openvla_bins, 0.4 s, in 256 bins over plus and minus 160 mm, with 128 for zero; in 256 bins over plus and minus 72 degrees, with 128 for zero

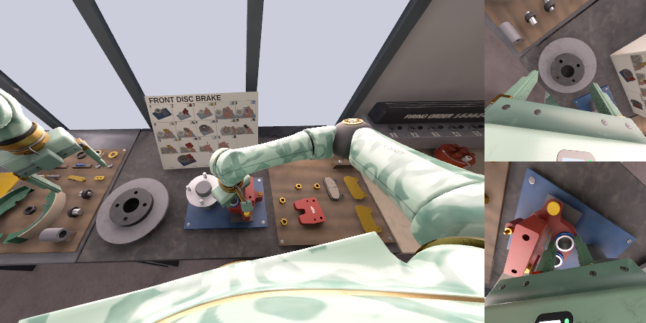R -31 131 553, 0 59 81, -72 56 -41, 35. L -438 34 434, 0 59 81, 69 -59 43, 100. Base. Head -12 54. Camera 595, 0 -59 -81

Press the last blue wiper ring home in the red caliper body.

127 119 116 128 128 128 82 128 128 128 128 128 128 232 128 128 128 128 128
